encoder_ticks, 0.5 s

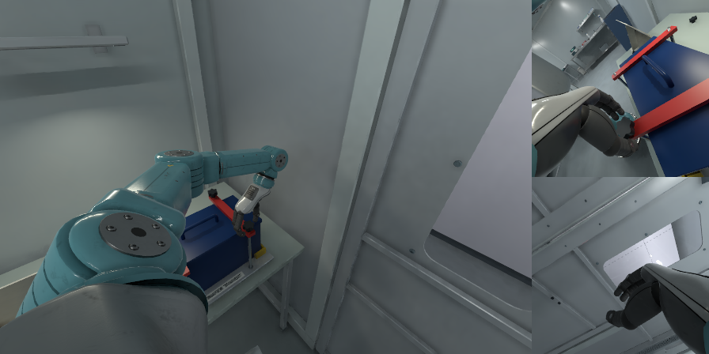R joints -12 30 23 131 15 -57 5, 432 -444 1026, 43 -31 -85, 89 -2 46, 30, tips 15 24 124, 21 69 125, 4 69 125. L joints 55 67 -61 66 89 -114 -165, 328 540 948, 0 0 -100, 95 32 0, 52, tips 15 -13 124, 21 -80 125, 4 -80 125. Torso joints 383. Base. Head 57 33. Camera 93 75 1460, 46 70 -54, 84 -54 0
1908,2388,2307,3543,2224,1402,2108,30,15,24,124,21,69,125,4,69,125,2679,2816,1356,2794,3065,755,167,52,15,-13,124,21,-80,125,4,-80,125,383,0,0,2048,2697,2423

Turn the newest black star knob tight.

1908,2388,2307,3543,2224,1401,2108,30,15,24,124,21,69,125,5,68,125,2556,2885,1470,2727,3328,918,581,51,15,-15,124,21,-79,125,4,-79,125,383,0,0,2048,2697,2423
